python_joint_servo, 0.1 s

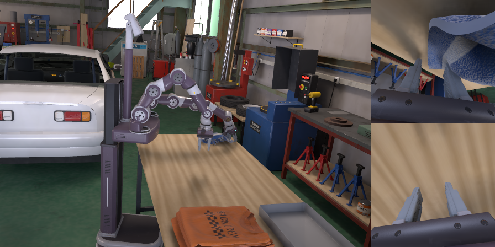R joints -2 26 17 102 0 34 -88, 453 -177 953, 1 0 -100, -100 0 -1, 45. L joints 13 89 -5 33 -26 43 53, 692 401 843, 30 38 -88, -76 65 2, 43. Torso joints 721. Base. Camera 368 -2161 1654, -2 96 -27, 100 4 7
right.servo_j([-0.031, 0.457, 0.296, 1.776, -0.006, 0.599, -1.539])
right.gripper.move(0.045)
left.servo_j([0.223, 1.551, -0.090, 0.574, -0.456, 0.756, 0.921])
left.gripper.move(0.043)
torso.move(0.721)
base.move(0.000, 0.000, 0.000)

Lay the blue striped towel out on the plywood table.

left.servo_j([0.226, 1.589, -0.110, 0.532, -0.444, 0.776, 0.903])
base.move(0.000, 0.000, -0.001)
